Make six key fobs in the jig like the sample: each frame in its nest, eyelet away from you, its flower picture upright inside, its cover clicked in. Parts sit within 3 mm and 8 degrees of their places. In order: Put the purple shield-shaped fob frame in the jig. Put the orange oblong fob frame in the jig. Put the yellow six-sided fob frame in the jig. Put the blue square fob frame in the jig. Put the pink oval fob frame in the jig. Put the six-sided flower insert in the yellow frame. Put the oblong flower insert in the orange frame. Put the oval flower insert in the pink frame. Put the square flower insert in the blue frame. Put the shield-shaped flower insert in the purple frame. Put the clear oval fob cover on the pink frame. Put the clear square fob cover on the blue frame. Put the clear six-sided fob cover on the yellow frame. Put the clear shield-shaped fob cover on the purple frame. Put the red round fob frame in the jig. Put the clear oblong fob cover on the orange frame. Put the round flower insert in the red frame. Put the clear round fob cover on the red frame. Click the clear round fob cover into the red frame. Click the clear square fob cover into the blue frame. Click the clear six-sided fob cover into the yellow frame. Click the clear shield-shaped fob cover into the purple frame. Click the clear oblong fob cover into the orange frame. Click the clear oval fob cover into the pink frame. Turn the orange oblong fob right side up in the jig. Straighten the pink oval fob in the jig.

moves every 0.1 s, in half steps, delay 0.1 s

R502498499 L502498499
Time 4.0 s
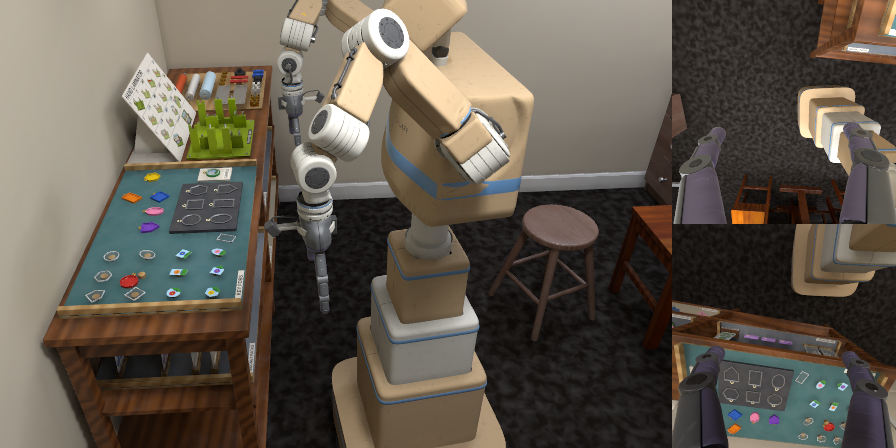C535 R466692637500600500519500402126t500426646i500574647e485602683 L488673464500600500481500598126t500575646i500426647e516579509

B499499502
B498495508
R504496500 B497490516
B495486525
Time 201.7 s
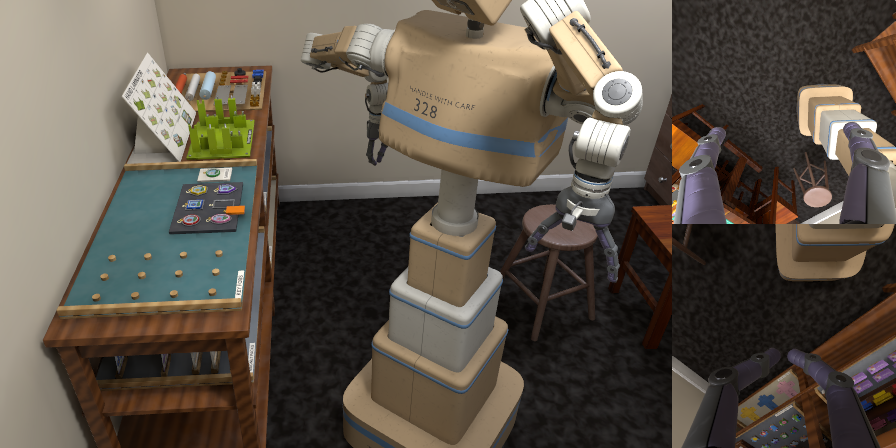C535 R528741696500600500437500423007t500488646i500512647e483646691 L602663464500600500419500559126t500575646i500426647e592569515

R467496477505494513500t500480500i500520500
R447498465506492520500t500481500
R435498455508490523500
R422500444509486529500
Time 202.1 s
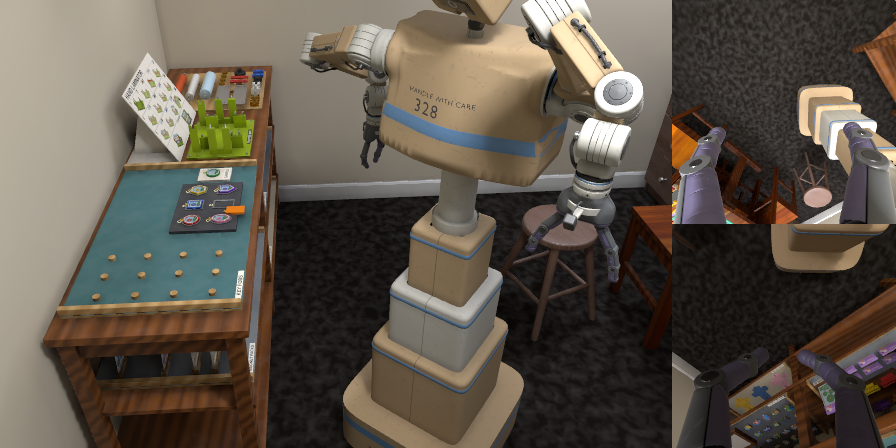C535 R522741691492600503440497420038t500471646i500526647e482646690 L602663464500600500419500559126t500575646i500426647e592569515

R413500440511484533500e519512506
R409502435510484536500e538510516
R404502435511484537500e562510526
R395504431511482542500e588520530
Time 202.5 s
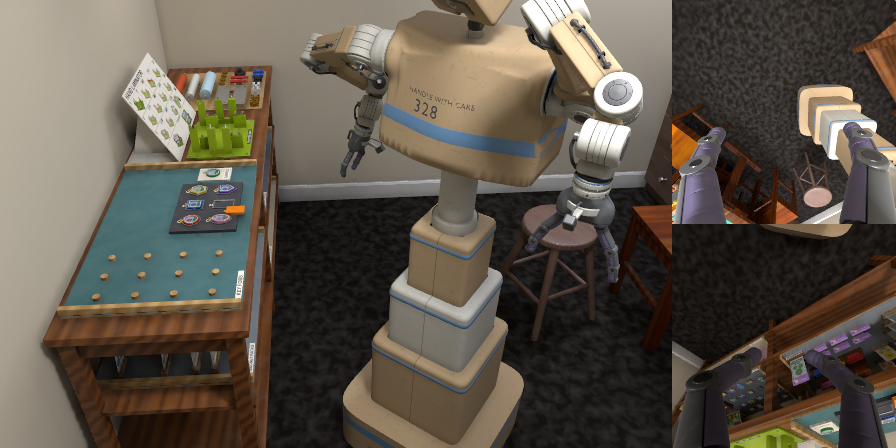C535 R503742679470595508450491414048t500467646i500532647e484647691 L602663464500600500419500559126t500575646i500426647e592569516

R388504430513480545500e603540520
R384504431515480549500e606562500
R385504432515480549500e598574480
R386508434516478551500e591580463
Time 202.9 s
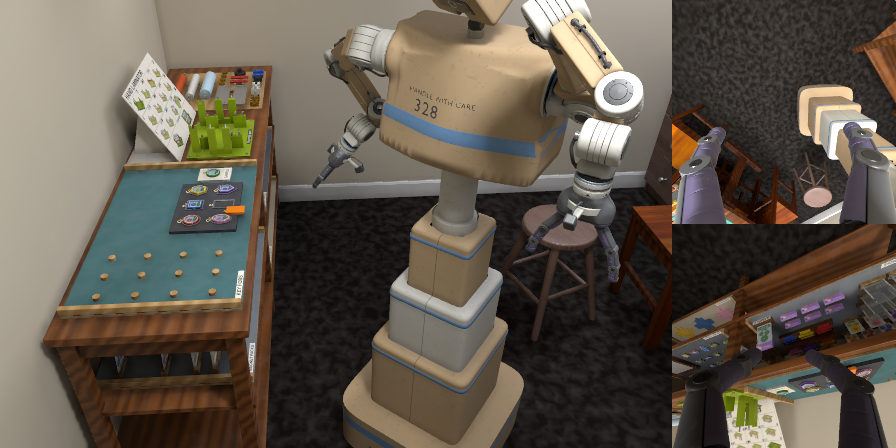C535 R478743663441580510466486407048t500467646i500532647e503655694 L602663464500600500419500559126t500575646i500426647e592569516

R392510438515478549500e579580449
R403512445514478547500e561576440
R411514452514478547500e537572433
R422516460515480544500e507564428
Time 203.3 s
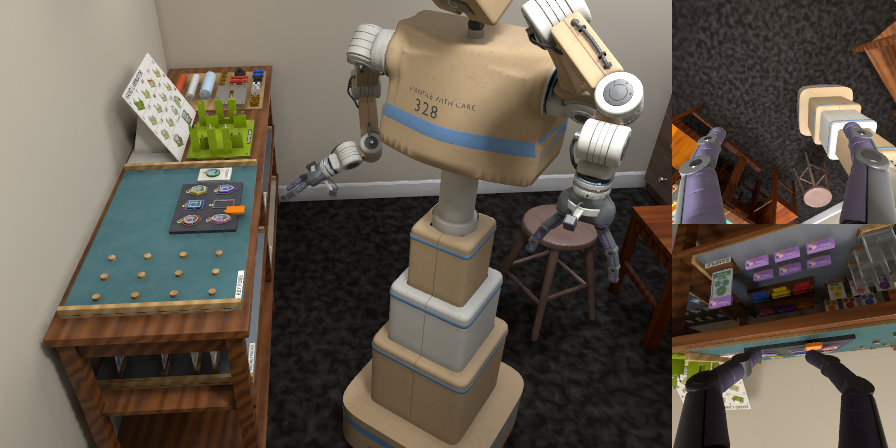C535 R454744650416554506485489402048t500467646i500532647e519672685 L602663464500600500419500559126t500575646i500426647e592569516

R429516465513480541500
R442514472511482537500
R452512478510484531500
R463510486506490520500
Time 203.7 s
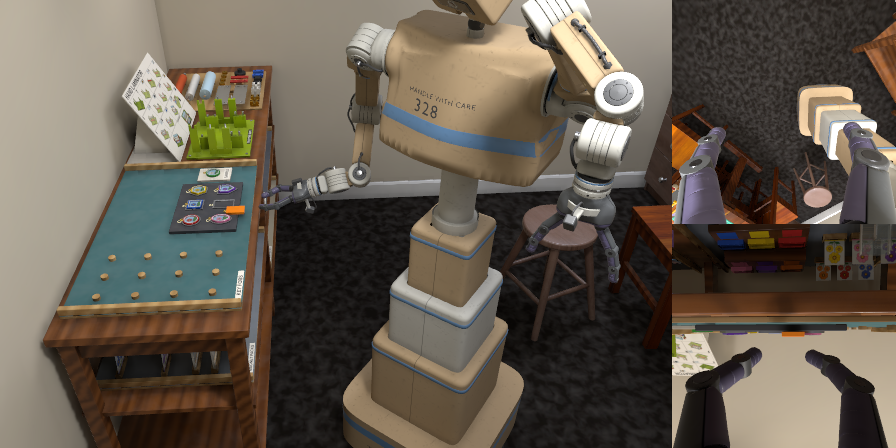C535 R438747643403525498502497400048t500467646i500532647e518685669 L602663464500600500419500559126t500575646i500426647e592569515

R468508492
R479506495
R486504499
R493500499
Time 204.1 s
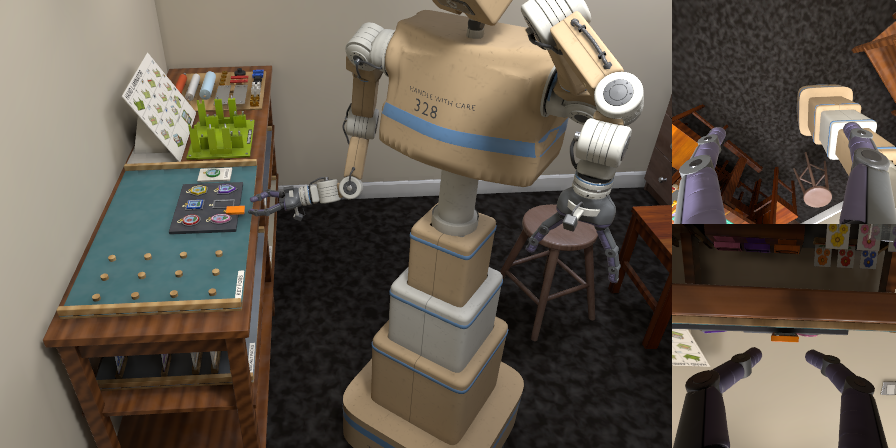C535 R431749640402517494506500400048t500467646i500532647e515689660 L602663464500600500419500559126t500575646i500426647e592569516

R498498501
hold
hold
R491506500
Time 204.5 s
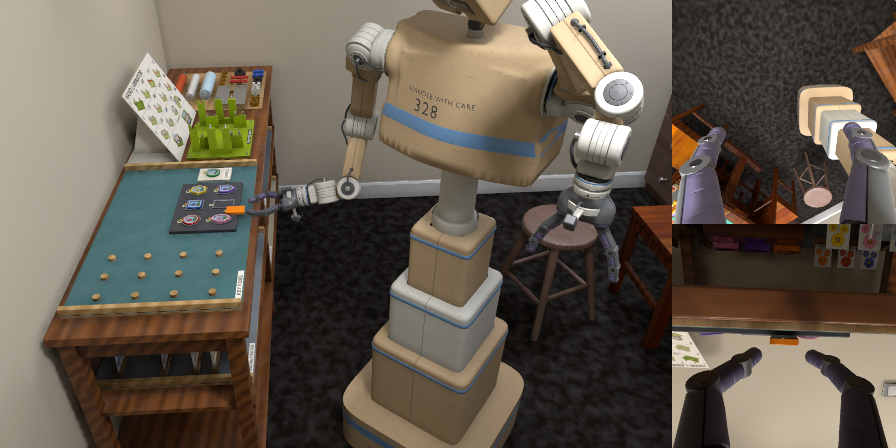C535 R429750640402517494506500400048t500467646i500532647e514689660 L602663464500600500419500559126t500575646i500426647e592569516

R482512500
R477512499
R479508500502500499500
R484504500
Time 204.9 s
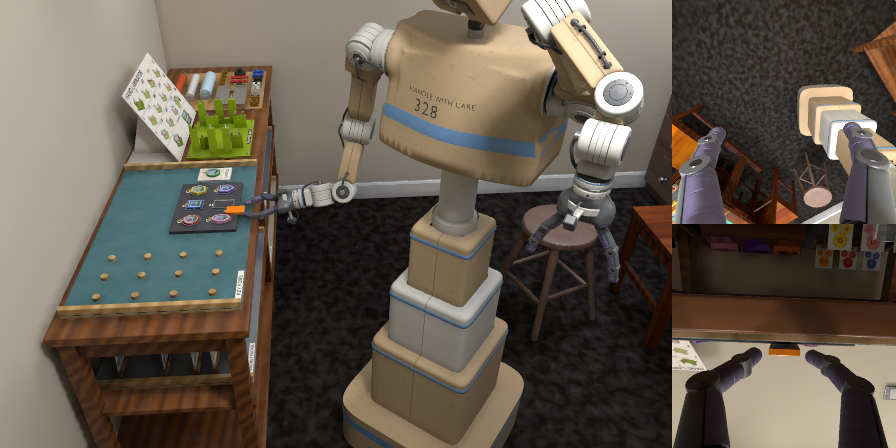C535 R425752639402517494506500400048t500467646i500532647e512691656 L602663464500600500419500559126t500575646i500426647e592569516

R488500499
hold
hold
hold
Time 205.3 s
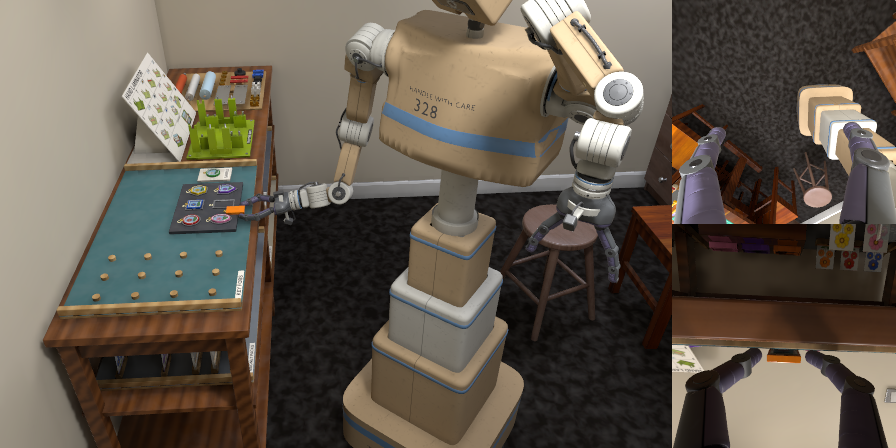C535 R423753639402517494506501400048t500467646i500532647e510691654 L602663464500600500419500559126t500575646i500426647e592569516

Rt500505500i500495500
hold
Rt500505500i500494500
Rt500505500i500494500
Rt500505500i500494500
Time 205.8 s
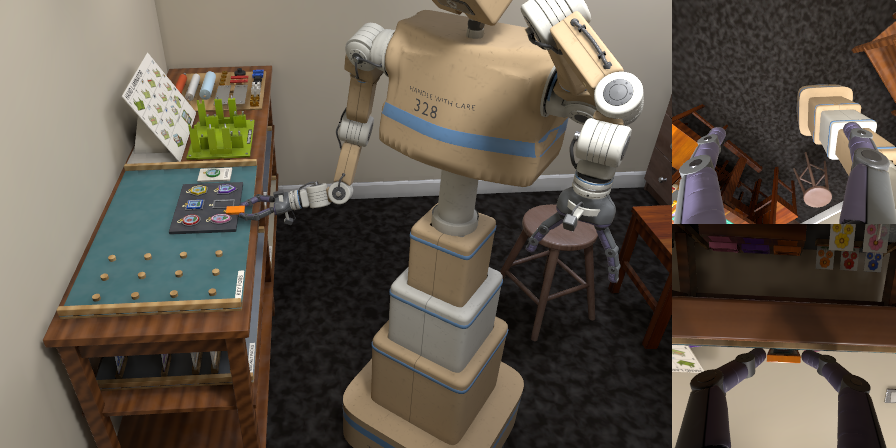C535 R423753639402517494506501400038t500472646i500527647e510691654 L602663464500600500419500559126t500575646i500426647e592569516

Rt500505500i500494500
Rt500501500i500497499
Rt500504498i500492497
Rt500508497i500487495
